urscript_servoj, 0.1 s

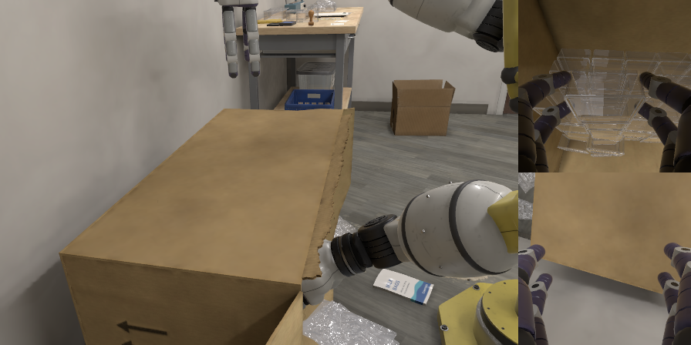R joints 125 43 -112 74 -68 98 128, 797 -489 921, 0 0 -100, 17 98 0, 202, tips 29 -117 235, 29 116 235, -29 116 235, -29 -116 235. L joints 89 16 -124 89 3 -39 -160, 923 -27 485, 76 -40 -50, -47 -88 0, 116, tips 29 72 235, 29 -70 234, -29 -70 234, -29 71 235. Torso joints 362. Camera 1073 710 1130, -23 -88 -42, -96 27 -4
servoj([2.1838, 0.7531, -1.9466, 1.2990, -1.1884, 1.7086, 2.2391]) # right
rq_move(0) # right
set_thumb([0.029, -0.117, 0.235]) # right
set_index([0.029, 0.116, 0.235]) # right
set_middle([-0.029, 0.116, 0.235]) # right
set_ring([-0.029, -0.116, 0.235]) # right
servoj([1.5537, 0.2838, -2.1669, 1.5474, 0.0519, -0.6845, -2.7937]) # left
rq_move(108) # left
set_thumb([0.029, 0.072, 0.235]) # left
set_index([0.029, -0.070, 0.234]) # left
set_middle([-0.029, -0.070, 0.234]) # left
set_ring([-0.029, 0.071, 0.235]) # left
set_torso([0.362])

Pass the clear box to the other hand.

servoj([1.5657, 0.2858, -2.1681, 1.5573, 0.0623, -0.6865, -2.7969]) # left
rq_move(127) # left
set_thumb([0.029, 0.059, 0.234]) # left
set_index([0.029, -0.051, 0.233]) # left
set_middle([-0.029, -0.051, 0.233]) # left
set_ring([-0.029, 0.050, 0.233]) # left
